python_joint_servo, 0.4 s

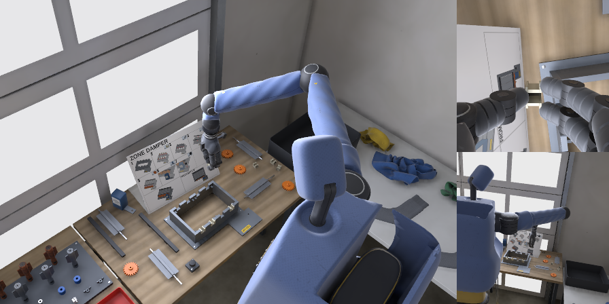R joints 96 51 -116 97 -69 1 -27, 761 -408 164, -1 -1 -100, -95 30 0, 11, tips 0 -16 176, 15 17 178, -15 18 177. Torso joints 903. Base. Camera -164 689 1736, 42 -55 -72, -76 -64 5
arm.servo_j([1.681, 0.891, -2.031, 1.693, -1.199, 0.017, -0.474])
arm.gripper.move(0.011)
arm.move_thumb(0.000, -0.016, 0.176)
arm.move_index(0.015, 0.017, 0.178)
arm.move_middle(-0.015, 0.018, 0.177)
torso.move(0.903)
base.move(0.000, 0.000, 0.000)

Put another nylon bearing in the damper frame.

arm.servo_j([1.623, 0.846, -2.055, 1.767, -1.132, -0.052, -0.562])
arm.gripper.move(0.000)
arm.move_thumb(0.000, -0.005, 0.171)
arm.move_index(0.015, 0.008, 0.174)
arm.move_middle(-0.015, 0.013, 0.175)
torso.move(0.907)
